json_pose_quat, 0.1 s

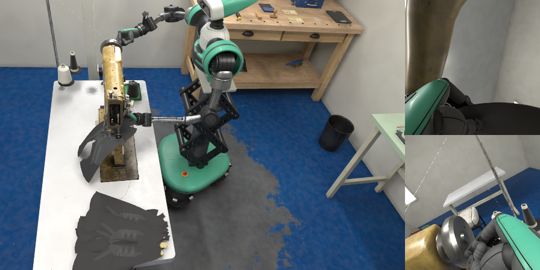R 496 -58 377, 34 86 -38, 93 -37 1, 0, tips 21 44 80, 17 48 124, 6 44 75, -10 40 66, -22 39 59. L 574 325 202, 76 64 -9, -33 26 -91, 0, tips 16 -38 126, 23 -51 126, 4 -53 127, -12 -48 122, -28 -49 109. Base. Camera 573 1515 1367, -27 -66 -71, -96 21 16
{"right": {"position": [0.496, -0.058, 0.377], "rotation": [0.311, -0.686, -0.469, -0.461], "gripper": 0.000, "thumb": [0.021, 0.044, 0.080], "index": [0.017, 0.048, 0.124], "middle": [0.006, 0.044, 0.075], "ring": [-0.010, 0.040, 0.066], "little": [-0.022, 0.039, 0.059]}, "left": {"position": [0.574, 0.325, 0.202], "rotation": [0.657, -0.588, 0.448, -0.149], "gripper": 0.000, "thumb": [0.016, -0.038, 0.126], "index": [0.023, -0.051, 0.126], "middle": [0.004, -0.053, 0.127], "ring": [-0.012, -0.048, 0.122], "little": [-0.028, -0.049, 0.109]}, "base": [0.000, 0.000, 0.000]}

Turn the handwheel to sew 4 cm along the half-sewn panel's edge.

{"right": {"position": [0.493, -0.040, 0.376], "rotation": [0.318, -0.681, -0.476, -0.457], "thumb": [0.021, 0.045, 0.080], "index": [0.017, 0.043, 0.122], "ring": [-0.010, 0.039, 0.067], "little": [-0.022, 0.038, 0.060]}, "left": {"position": [0.574, 0.326, 0.202], "rotation": [0.657, -0.588, 0.448, -0.148], "thumb": [0.017, -0.059, 0.119], "index": [0.020, -0.040, 0.122], "middle": [0.005, -0.046, 0.123], "little": [-0.028, -0.050, 0.109]}}
